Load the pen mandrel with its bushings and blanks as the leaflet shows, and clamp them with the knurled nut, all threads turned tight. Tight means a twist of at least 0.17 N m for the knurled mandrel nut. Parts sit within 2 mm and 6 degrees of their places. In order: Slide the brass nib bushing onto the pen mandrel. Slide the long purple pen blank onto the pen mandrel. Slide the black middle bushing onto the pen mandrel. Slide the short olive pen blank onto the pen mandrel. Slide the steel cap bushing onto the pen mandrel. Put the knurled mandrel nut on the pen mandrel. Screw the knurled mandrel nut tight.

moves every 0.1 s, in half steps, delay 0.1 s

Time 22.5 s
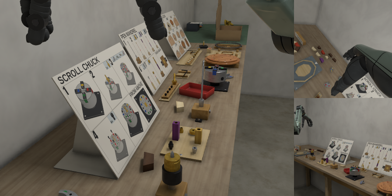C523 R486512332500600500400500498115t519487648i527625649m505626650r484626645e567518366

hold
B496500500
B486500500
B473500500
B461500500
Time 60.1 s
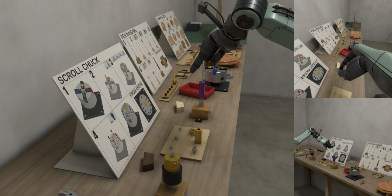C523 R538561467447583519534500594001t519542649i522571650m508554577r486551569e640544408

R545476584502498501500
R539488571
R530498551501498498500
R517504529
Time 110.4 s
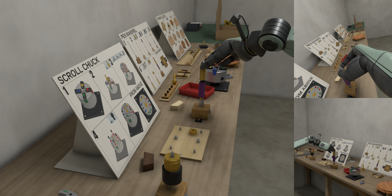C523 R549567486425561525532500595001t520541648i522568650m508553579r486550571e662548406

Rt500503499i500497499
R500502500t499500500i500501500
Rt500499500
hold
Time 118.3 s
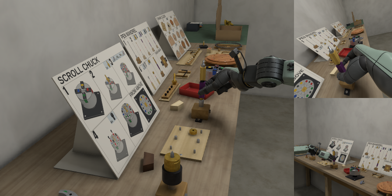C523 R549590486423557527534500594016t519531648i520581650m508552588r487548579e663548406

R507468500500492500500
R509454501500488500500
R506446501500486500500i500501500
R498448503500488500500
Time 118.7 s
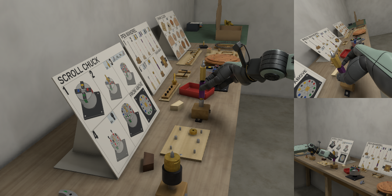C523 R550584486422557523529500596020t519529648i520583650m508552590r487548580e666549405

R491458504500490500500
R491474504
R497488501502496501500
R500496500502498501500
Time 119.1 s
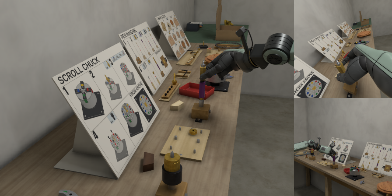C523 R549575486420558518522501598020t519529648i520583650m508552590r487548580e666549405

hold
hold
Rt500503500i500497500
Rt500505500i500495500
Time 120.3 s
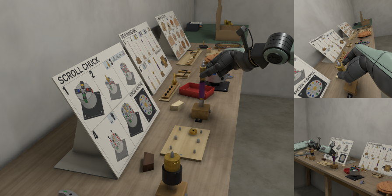C523 R549574486420557517521500598007t520537649i521573650m508552590r487548580e666549405

Rt501506498i501493497m500500499r500500499
Rt501513496i502486495m500500496r500500496
Rt502518495i503482494
Rm500500496r500500496
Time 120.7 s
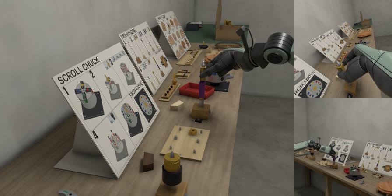C523 R549574486420557517521500598004t520538648i521571650m508552588r487548578e666549405

Rm500500496r500500497
Rm500500496r500500497
Rm500500496r500500497
Rm500500496r500501497
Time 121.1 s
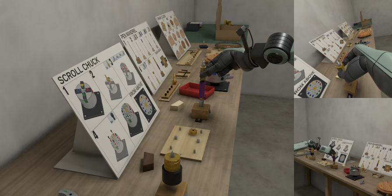C523 R549574486420557517521500598004t520539648i522571650m508553583r487548574e666549405

hold
R501500498500504500500m500500496r500501497
R499502497500510500500
R499502497500514500500
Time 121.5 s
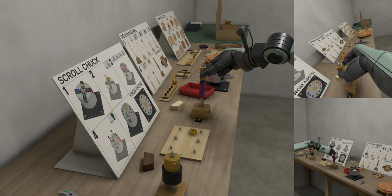C523 R549574486420557518522500598004t520539648i522571650m508553579r487549570e666549405

R499500497500516500500m500501498r500501498
R499500497500514500500
R498500499
hold
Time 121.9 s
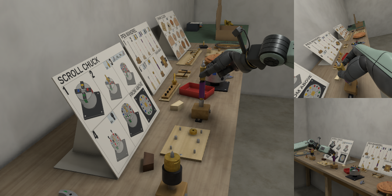C523 R549574486422557527533500595004t520539648i522571650m508554576r487550568e664548405

hold
R500500500498504499500
R499500497500508500500
hold
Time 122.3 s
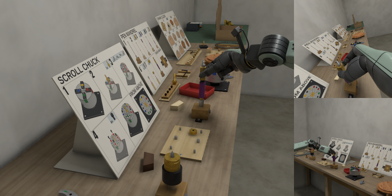C523 R549574486423557528534500594004t520539648i522571650m508554576r487551567e664548406

hold
R500500500
hold
Rt501512496i502487495r500501500
Rt500504499i500496499
Rt500499500i500501500r500499500
Rr500499500
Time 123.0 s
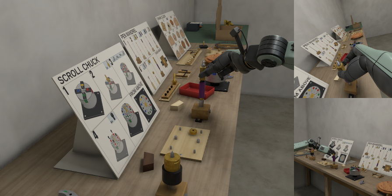C523 R549574486423557530536500593005t520538648i522572650m508554576r487551567e663548406

Rt500499500i500501500
hold
Rt500497500i499503500
Rt500493500i499508499m500499503r500499503
Rt500493500i499508499m500500505r500499506
Rt500497500i499505500m500497507r500497508
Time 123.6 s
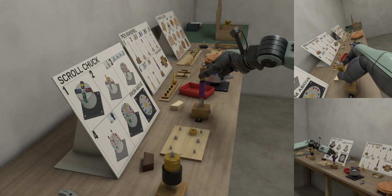C523 R549574486423557530536500593013t519533648i521578650m508553577r487550569e663548406

Rm500499508r500499507
Rm500500505r500500506
Rt500501500m500501505
Rm500501504
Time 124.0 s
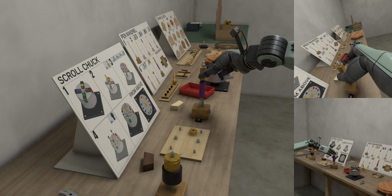C523 R549574486423557530536500593016t519531648i520582650m508552585r487548578e663548406

Rm500500503r500500501
R503500499t500498500i500501500m500500502
R521496492t500497500i500503499
R542494486499500497500t500497500
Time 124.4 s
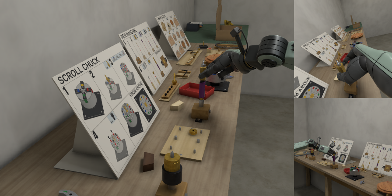C523 R550574486423557530536500593017t519531648i520582650m508552589r487549579e663548406

R557502491502492492500i499502500
R558512501505482489500
R549524511507476485500
R535528519509474482500
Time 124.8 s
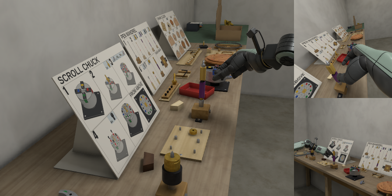C523 R562576484425562524528496596020t519529648i520585650m508552589r487549579e673549401

R526524516507474481500
R517518506507474481500
R509512494510472480500
R502506482510472480500
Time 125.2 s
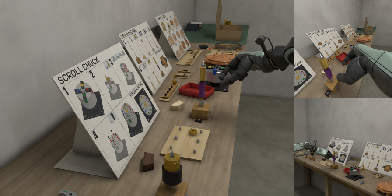C523 R567581486431571513506488599020t519529648i520585650m508552589r487549579e677548398

R493502473507472481500
R487500468507472481500
R483498466508472479500
R484498465508472479500
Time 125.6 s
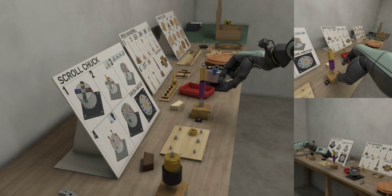C523 R566582480441580504483482597020t519529648i520585650m508552589r487549579e677548397

R484498465507472481500
R481498465507472481500
R477502465507472481500
R473504464507472481500
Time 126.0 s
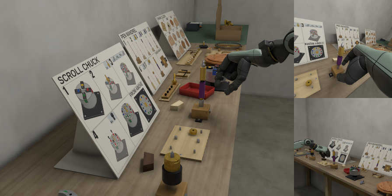C523 R562582471454589498460480589020t519528648i520585650m508552589r487549579e676549399

R467506466507472481500
R462508467507472481500
R457512467505472480500
R452514468505472480500
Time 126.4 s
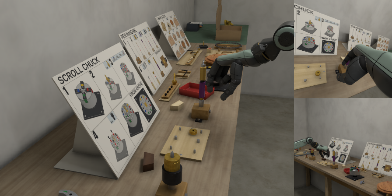C523 R555584464468595496439483577020t519528648i520585650m508552589r487549579e670549403

R447516468507472481500
R447516468507472481500
R447514468507474481500
R449516469506474483500
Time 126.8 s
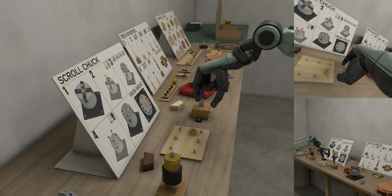C523 R544588457484599496422490562020t519528648i520585650m508552589r487549579e659548408

R455526470506474483500
R462534474507476485500
R476538485505482489500
R490536494502488492500
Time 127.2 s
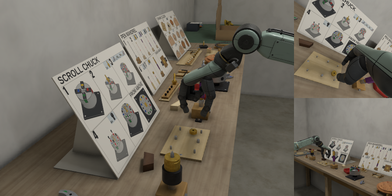C523 R535594451498600499411498546020t519528648i520585650m508552589r487549579e647546411

R498522499
R500506500
hold
hold
